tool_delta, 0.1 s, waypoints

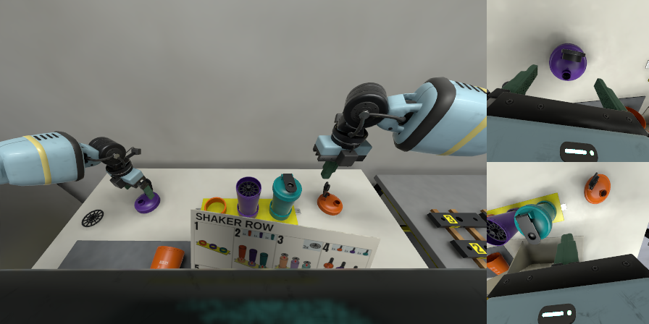R 240 357 308, -1 100 0, 100 1 1, 0. L -408 528 368, -1 100 1, 93 1 -37, 110. Base. Camera 616, 0 71 71, 100 0 0

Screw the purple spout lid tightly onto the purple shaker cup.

R500500500500500500501 L499501562500500503500 B500500500
